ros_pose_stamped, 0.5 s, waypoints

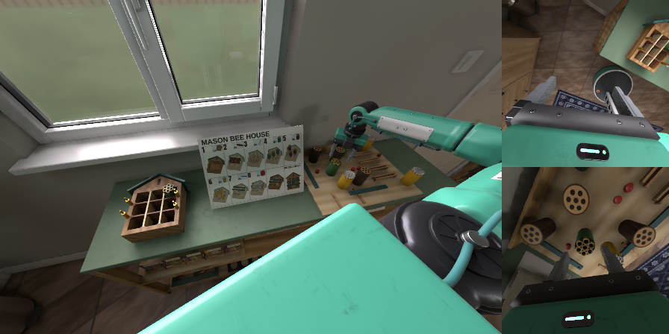R 405 -645 133, 0 0 -100, -84 -54 0, 62. L 492 505 443, 0 0 -100, 0 -100 0, 110. Base. Head -28 48. Camera 123 -39 654, 59 -32 -74, -48 -88 0
right_pose: {position: {x: 0.4054, y: -0.6451, z: 0.1334}, orientation: {x: -0.878, y: 0.478, z: 0.002, w: 0.001}}
right_gripper: {position: 0.0624}
left_pose: {position: {x: 0.4915, y: 0.5048, z: 0.4431}, orientation: {x: -1.000, y: 0.000, z: 0.001, w: 0.000}}
left_gripper: {position: 0.1100}
base: {forward: 0.0000, left: 0.0000, turn_left: 0.000}
head: {pan: -0.497, tilt: 0.835}

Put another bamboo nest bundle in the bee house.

right_pose: {position: {x: 0.4068, y: -0.6446, z: 0.0882}, orientation: {x: -0.879, y: 0.478, z: 0.000, w: 0.001}}
left_pose: {position: {x: 0.4913, y: 0.5050, z: 0.4431}, orientation: {x: -1.000, y: 0.000, z: 0.000, w: 0.000}}
base: {forward: 0.0000, left: 0.0002, turn_left: 0.000}
